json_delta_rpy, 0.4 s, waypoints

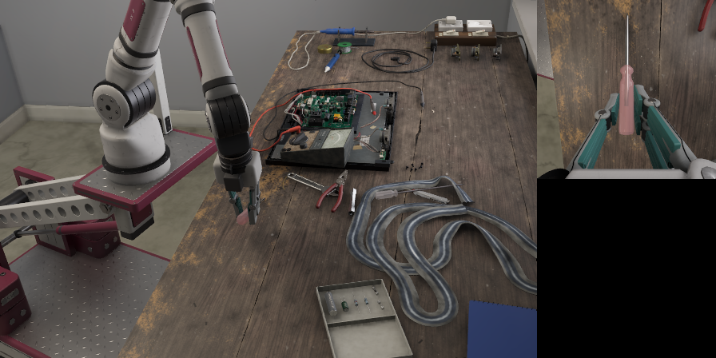R 720 -97 66, -6 19 -98, 95 30 0, 20. Camera 1352 -967 795, -47 71 -52, 86 51 -7

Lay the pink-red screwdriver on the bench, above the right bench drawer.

{"arm": {"position": {"x": 1.6, "y": -5.8, "z": -28.5}, "rotation": {"roll": -8.1, "pitch": -2.3, "yaw": 0.2}, "grip": 0.08}}
